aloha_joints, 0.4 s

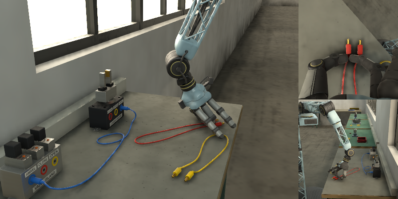R joints 72 82 19 84 104 -50 63, 281 -615 7, -46 -15 -87, -43 90 7, 1, tips 0 -12 158, 30 124 157, 0 13 161, -30 125 157. Torso joints 852. Camera 499 535 514, 1 -94 -34, -100 -1 0
[1.264, 1.431, 0.327, 1.465, 1.818, -0.867, 1.103, 0.01, 0.000, -0.012, 0.158, 0.030, 0.124, 0.157, 0.000, 0.013, 0.161, -0.030, 0.125, 0.157, 0.852]

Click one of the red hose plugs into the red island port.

[1.265, 1.409, 0.331, 1.486, 1.823, -0.873, 1.103, 0.00, 0.000, -0.009, 0.156, 0.030, 0.118, 0.163, 0.000, 0.001, 0.155, -0.030, 0.117, 0.163, 0.852]
